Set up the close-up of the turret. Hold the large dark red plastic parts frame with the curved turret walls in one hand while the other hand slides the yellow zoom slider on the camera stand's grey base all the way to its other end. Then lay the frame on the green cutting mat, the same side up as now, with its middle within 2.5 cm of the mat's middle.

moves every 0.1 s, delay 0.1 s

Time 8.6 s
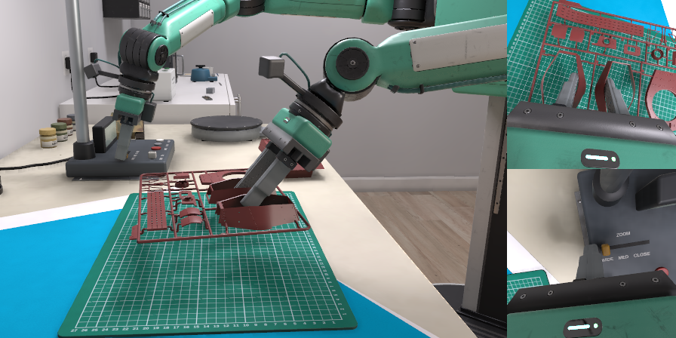C516 R435559497474597498494500600000e497474573 L497551410437576487480500598042e625492413

R500498521e501498513
R499498526e501498516
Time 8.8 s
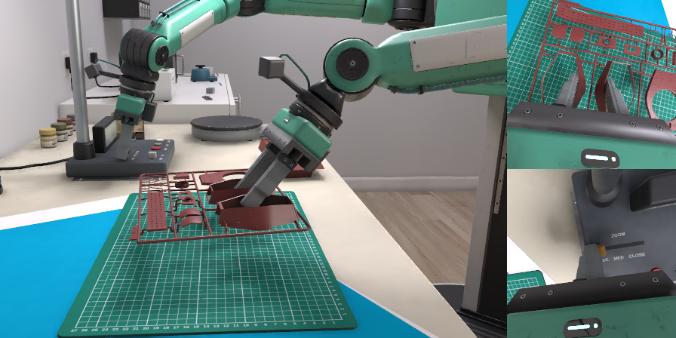C516 R435559500474597498494500600000e497474575 L497551410437576487480500598042e625492413

R499498527
R500499525
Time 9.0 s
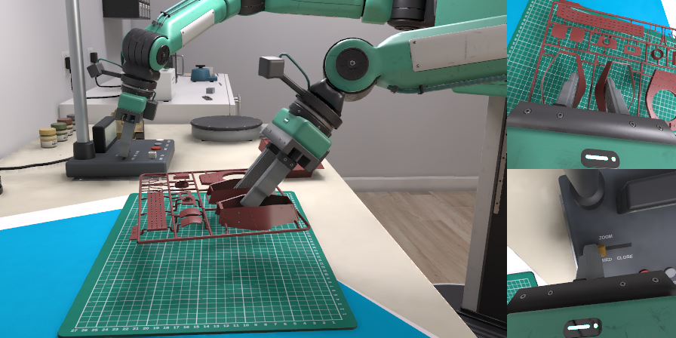C516 R434559505474597498494500600000e498473580 L497551410437576487480500598042e625492413

R501499519
R501499512
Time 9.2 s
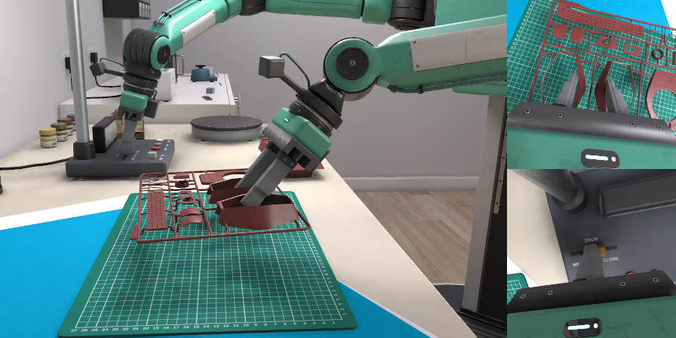C516 R434559511474597498494501600000e498473585 L497551411437576487480500598042e625492413

R501499506
hold
